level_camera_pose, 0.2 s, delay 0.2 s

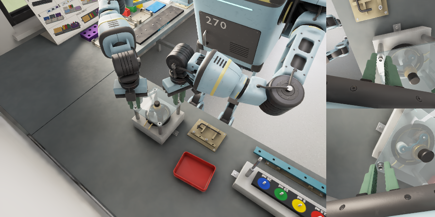R -129 641 498, 0 100 0, 100 0 5, 16. L 39 643 519, 0 100 0, -89 0 -45, 16. Base. Camera 781, -3 80 60, 100 3 0
R468660375500600500600500505016 L510661380500600500411500455016 B500500500

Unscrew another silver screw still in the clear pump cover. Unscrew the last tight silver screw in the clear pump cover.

R468660375500600500578500438016 L510661380500600500403500525016
